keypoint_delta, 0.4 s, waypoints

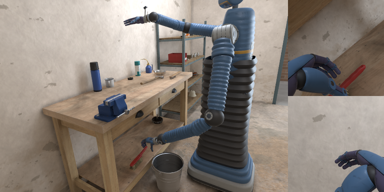R -139 -114 1743, -89 26 -38, -41 -11 90, 116, tips 15 -27 139, 23 111 142, 6 111 142, -11 111 137. L -17 955 1373, -21 93 30, 78 34 -52, 62, tips 15 -3 143, 23 -80 142, 6 -80 142, -11 -81 137. Camera 1340, -2 32 95, 100 6 0

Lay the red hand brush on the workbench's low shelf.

R500500500500499499500501500 L554465466548498455521529472t500507499i500493500m500493500r500493500
